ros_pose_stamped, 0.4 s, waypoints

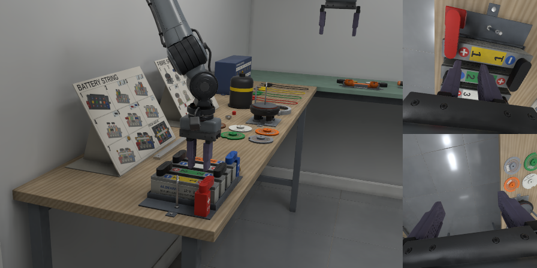R 320 18 423, 0 0 -100, 0 100 0, 94. L -257 284 106, 0 0 -100, 0 100 0, 31. Base. Camera -1301 -91 516, 90 32 -29, 34 -94 3
right_pose: {position: {x: 0.3199, y: 0.0184, z: 0.4227}, orientation: {x: 0.000, y: 1.000, z: 0.000, w: 0.000}}
right_gripper: {position: 0.0940}
left_pose: {position: {x: -0.2567, y: 0.2845, z: 0.1058}, orientation: {x: 0.000, y: 1.000, z: 0.001, w: 0.000}}
left_gripper: {position: 0.0311}
base: {forward: 0.0000, left: 0.0000, turn_left: 0.000}

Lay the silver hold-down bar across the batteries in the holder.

right_pose: {position: {x: 0.3197, y: 0.0184, z: 0.4226}, orientation: {x: 0.000, y: 1.000, z: 0.000, w: 0.000}}
left_pose: {position: {x: -0.1454, y: 0.3736, z: 0.1063}, orientation: {x: 0.000, y: 1.000, z: 0.000, w: 0.001}}
base: {forward: -0.0002, left: 0.0000, turn_left: 0.000}
